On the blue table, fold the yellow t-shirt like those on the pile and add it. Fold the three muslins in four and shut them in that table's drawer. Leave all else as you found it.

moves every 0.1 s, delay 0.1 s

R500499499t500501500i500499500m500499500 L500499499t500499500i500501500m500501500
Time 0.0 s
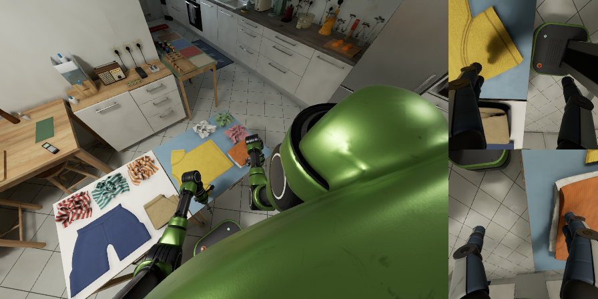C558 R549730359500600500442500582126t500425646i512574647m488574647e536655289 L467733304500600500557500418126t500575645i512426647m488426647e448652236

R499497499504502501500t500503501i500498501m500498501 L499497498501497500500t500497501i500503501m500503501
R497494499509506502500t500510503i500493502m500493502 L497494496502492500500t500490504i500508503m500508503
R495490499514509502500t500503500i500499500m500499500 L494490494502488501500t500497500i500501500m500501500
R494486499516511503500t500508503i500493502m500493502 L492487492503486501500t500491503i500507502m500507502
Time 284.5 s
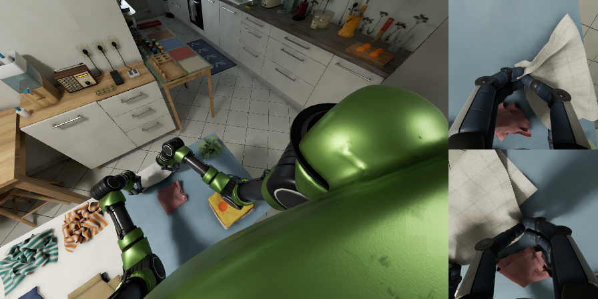C559 R427702336501600500599499513000t500494642i512507645m488508645e514656289 L388702309500600500498500600000t500505643i512493645m488496644e439659222

R500477501500504500500 L498477502500504500500
R500477501500503500500 L497477502500504500500
R500478501500503500500 L497478502500504500500
R500480500500503500500 L498481501500504500500
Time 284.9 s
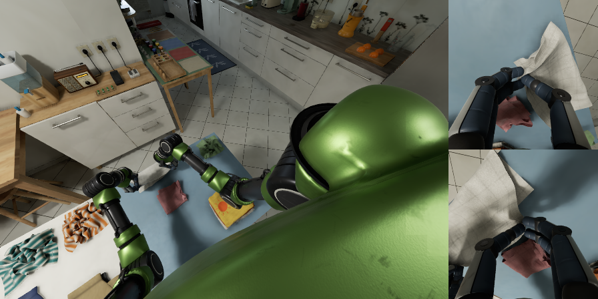C559 R427695337500600500600500509000t500494642i512507645m488508645e514655289 L387695310500600500503500600000t500505643i512493645m488496644e437658224

R500482500500504500500 L499483501500504500500
R500485500500504500500 L499486501500504500500
R501489500 L500490501500504500500
L500494500
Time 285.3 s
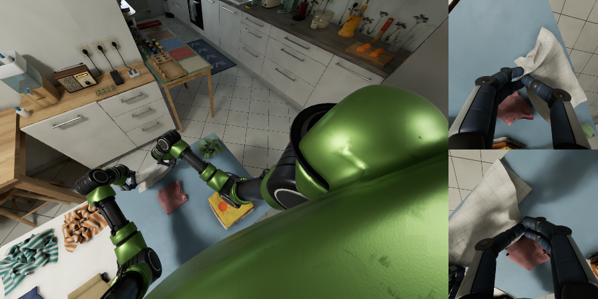C559 R426689337500600500600500505000t500494642i512507645m488508645e513655290 L386689310500600500508500600000t500505643i512493645m488496644e435658227

R501497500
hold
hold
hold
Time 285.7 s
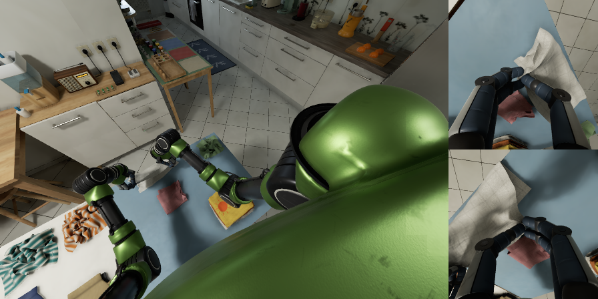C559 R426687337501600500600499504000t500494642i512507645m488508645e512655290 L386688310500600500510500600000t500505643i512493645m488496644e434658227

R500496499 L500495498
R500491498 L499491497500499500500
R499486496 L498485496
R499482495 L497482495500498500500
R498479495 L497479494
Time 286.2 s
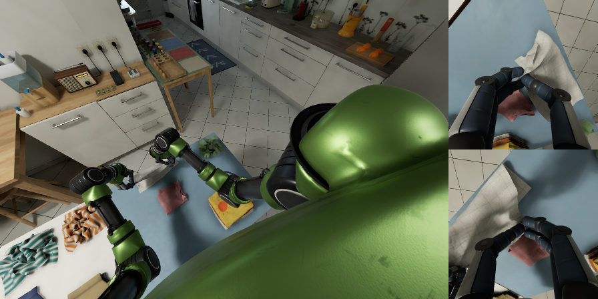C559 R426685337500600500600500504000t500494642i512507645m488508645e512654290 L385685310500600500509500600000t500505643i512493645m488496644e434657227

R498478495 L496478493500498501500
R498476494500499500500 L496476493
R498475494 L495475493
R498474494 L495474493500499500500
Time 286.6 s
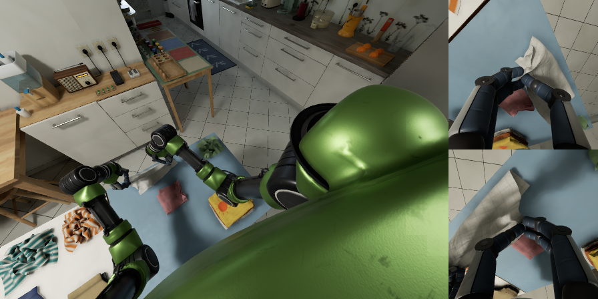C559 R425678335500600500600500505000t500494643i512507645m488508645e510654291 L384677308500600500507500600000t500505643i512492645m488496644e433657228

R498474494 L495474492500498500500
R498475493 L496475492
R498476493500499500500 L496476492499498500500
R498477493i500497499 L496477492
